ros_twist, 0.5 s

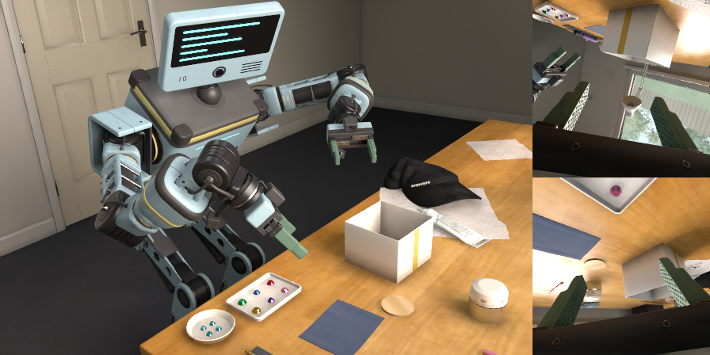R 725 -295 122, 40 47 -78, -79 61 -4, 88. L 639 46 160, 64 -72 -27, 74 67 0, 75. Camera 1289 -948 607, -64 67 -38, 74 67 -6

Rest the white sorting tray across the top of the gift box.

right_twist: {linear: {x: -0.045, y: -0.088, z: -0.047}, angular: {x: -0.06, y: 0.08, z: 0.72}}
right_gripper: {position: 0.101}
left_twist: {linear: {x: 0.000, y: 0.000, z: 0.000}, angular: {x: 0.00, y: 0.00, z: 0.00}}
left_gripper: {position: 0.075}
